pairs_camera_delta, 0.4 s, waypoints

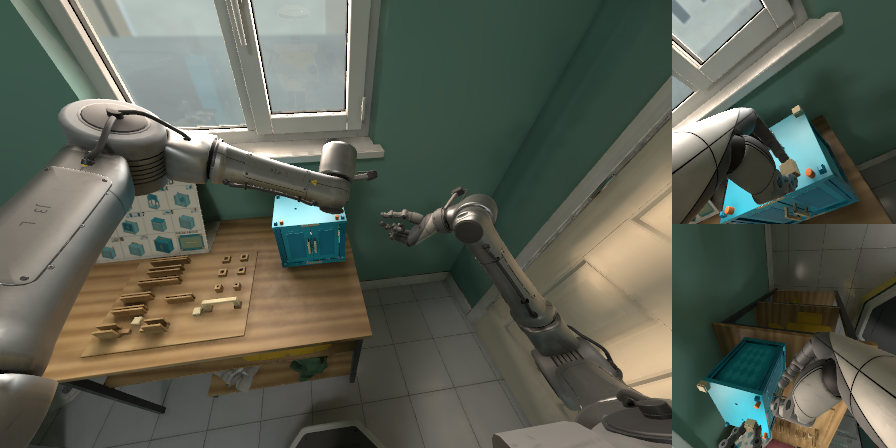R 146 -10 663, -89 -28 36, 3 75 66, 7, tips 16 33 134, 17 68 136, 7 47 80, -11 43 71. L -13 -55 694, -2 72 69, 27 67 -69, 7, tips 16 -34 134, 17 -66 135, 7 -48 68, -11 -46 60. Base. Head -7 42. Camera 696, 0 -74 -68

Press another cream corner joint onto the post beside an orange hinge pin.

R: position x=+0 y=+0 z=+0 rotation rx=+0.0 ry=+0.0 rz=+0.0 grip=+1 thumb thumb_x=+0 thumb_y=+0 thumb_z=+0 index index_x=+0 index_y=+1 index_z=+0 middle middle_x=+0 middle_y=+0 middle_z=+0 ring ring_x=+0 ring_y=+0 ring_z=+0 | L: position x=+34 y=+8 z=+15 rotation rx=+0.0 ry=+5.5 rz=+4.3 grip=-7 thumb thumb_x=+1 thumb_y=-19 thumb_z=-7 index index_x=+3 index_y=+19 index_z=-7 middle middle_x=+0 middle_y=+0 middle_z=+0 ring ring_x=+0 ring_y=+0 ring_z=+0 | base forward=+0 left=+0 turn_left=+0.0
